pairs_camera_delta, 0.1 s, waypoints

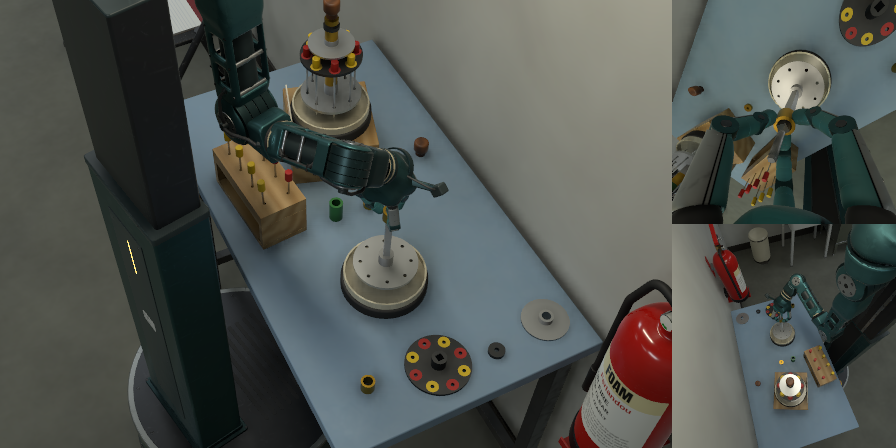R 94 -24 1648, 9 47 88, -77 59 -24, 21, tips 0 -19 152, 17 10 151, -15 9 152. Base. Camera 1503, 1 -62 -79

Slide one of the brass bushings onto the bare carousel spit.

position x=+1 y=+11 z=+11 rotation rx=+14.0 ry=-7.0 rz=+4.5 grip=-15 thumb thumb_x=+1 thumb_y=+12 thumb_z=-5 index index_x=-13 index_y=-10 index_z=-7 middle middle_x=+13 middle_y=-6 middle_z=-7 | base forward=+0 left=+0 turn_left=+0.0
